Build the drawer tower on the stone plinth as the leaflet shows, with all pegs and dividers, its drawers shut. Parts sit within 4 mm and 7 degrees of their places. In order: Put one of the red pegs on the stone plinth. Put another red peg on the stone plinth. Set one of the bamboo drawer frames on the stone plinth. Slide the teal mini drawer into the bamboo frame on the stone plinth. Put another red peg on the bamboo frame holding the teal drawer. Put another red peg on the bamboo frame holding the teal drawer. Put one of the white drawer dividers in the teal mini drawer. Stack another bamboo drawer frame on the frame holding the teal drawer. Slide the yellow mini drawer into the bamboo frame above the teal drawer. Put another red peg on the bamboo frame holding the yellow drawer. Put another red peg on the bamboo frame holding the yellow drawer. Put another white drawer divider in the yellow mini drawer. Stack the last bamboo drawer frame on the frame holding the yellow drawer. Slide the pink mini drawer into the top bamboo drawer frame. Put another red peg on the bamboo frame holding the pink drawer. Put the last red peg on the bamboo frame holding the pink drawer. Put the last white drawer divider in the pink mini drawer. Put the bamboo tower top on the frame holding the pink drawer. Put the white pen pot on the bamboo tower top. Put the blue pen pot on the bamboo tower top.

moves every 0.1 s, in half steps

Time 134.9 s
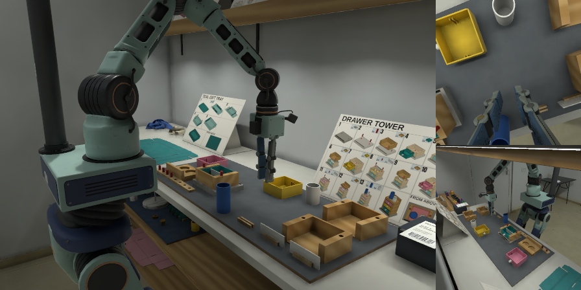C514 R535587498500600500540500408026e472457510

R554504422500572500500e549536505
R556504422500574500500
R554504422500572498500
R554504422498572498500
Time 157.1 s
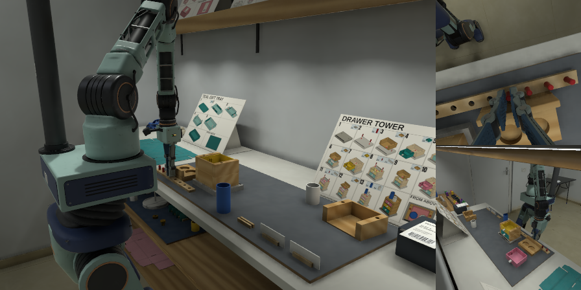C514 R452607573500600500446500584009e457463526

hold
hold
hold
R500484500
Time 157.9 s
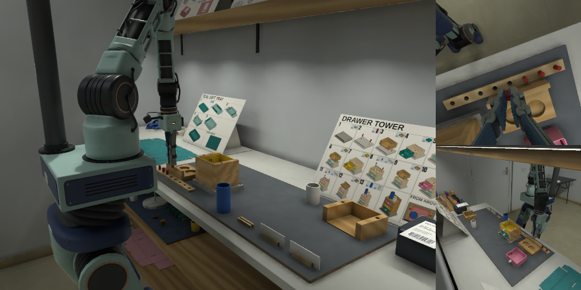C514 R454594572501600501457499590009e457456518

R545428483498562502500
R552438483498572502500
R554450482500576500500
R554456482500578500500e483478474
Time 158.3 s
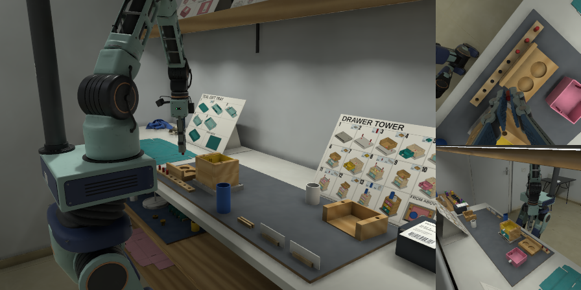C514 R466581568500600501512499599009e456448508

R556458480498582500500
R558460480500582500500
R558462482500580500500
R551470483500572500500
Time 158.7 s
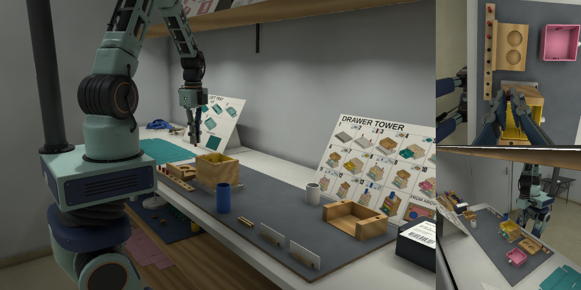C514 R479572564499600501567500574009e454444503

R543482486500560500500
R529500491500540498500
R516514496498520498500
R506520499
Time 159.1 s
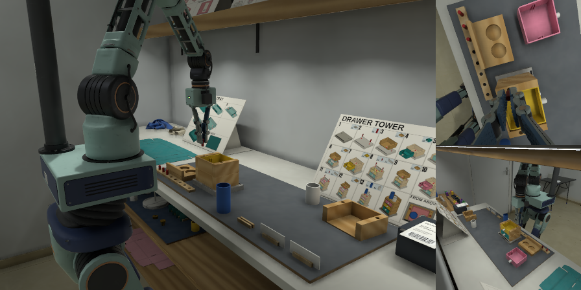C514 R484573562500600500584500554009e454445503

R502514500500502500500
R500506498
hold
hold
hold
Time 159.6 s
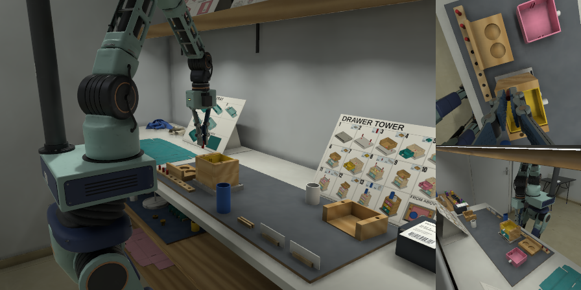C514 R484574562500600500585500553009e455445504

R502510496502498502500
R503522490504498504500
R503528492506500503500
R502526498504500504500
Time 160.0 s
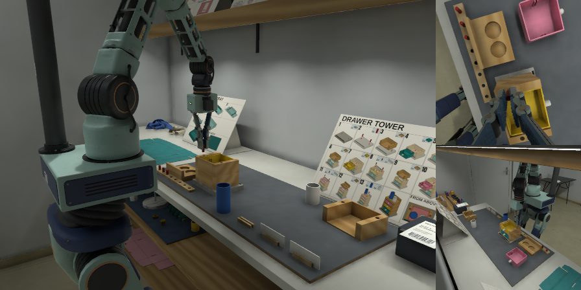C514 R485578561498600503584500554009e457446504

R500522500502500502500
R500518502502500502500
R498518500
R498524500
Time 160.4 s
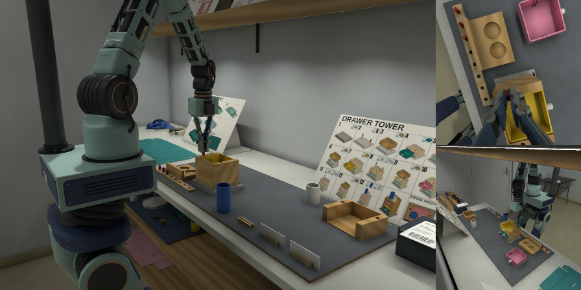C514 R485580561497600505584500554008e459447504

R498526500500500500500
hold
hold
hold
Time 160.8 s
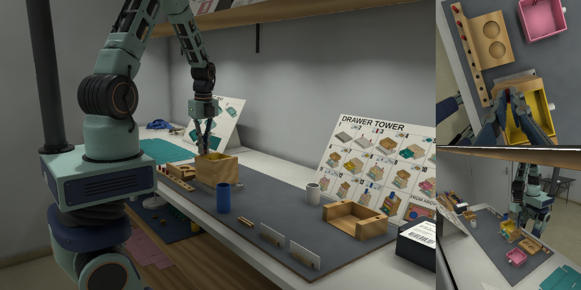C514 R485582561497600505584500554008e459447505

hold
R498502502
R498494502
R498482502
R498474502
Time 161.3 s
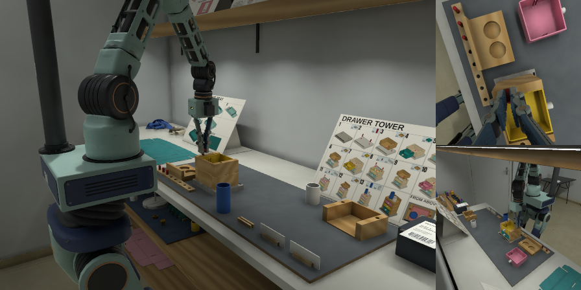C514 R485580561497600505584500554008e458446504

R498474500
R500478500
hold
hold
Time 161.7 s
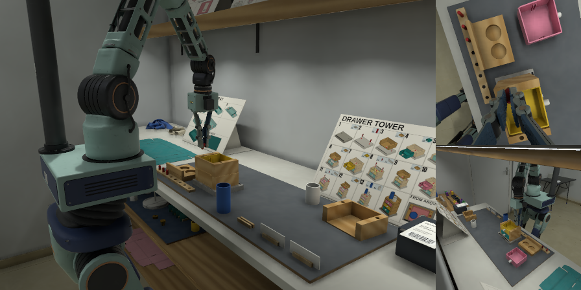C514 R485576561497600505584500554008e457445502

R500500500
hold
hold
R496500504
R493500509
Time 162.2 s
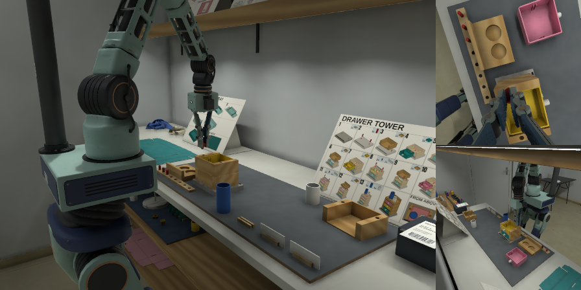C514 R484576561497600505584500554008e457445502

hold
hold
hold
R509492507498496500500
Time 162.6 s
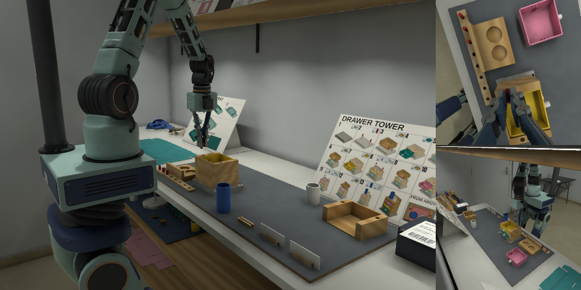C514 R484576562497600505584500554008e457445502

R520484514498492498500
R541492528498482496500
R560506540498472496500
R573518549498466498500
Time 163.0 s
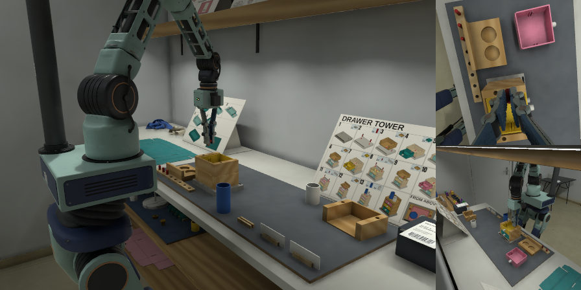C514 R492574568498600502576500565008e461449506

R580526550498464496500
R576536551498464496500e545560548
R571546549500466496500
R561558542500472496500
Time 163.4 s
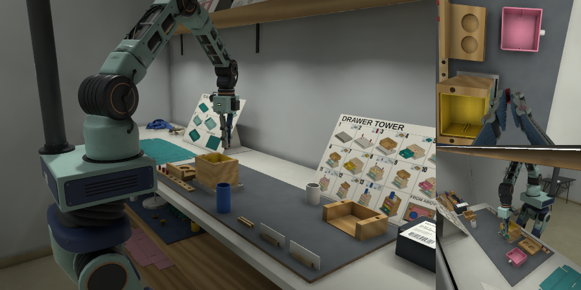C514 R508582579499600499556501583008e472462516

R550570533502478498500
R528568519502486498500
R513558509
R502536504
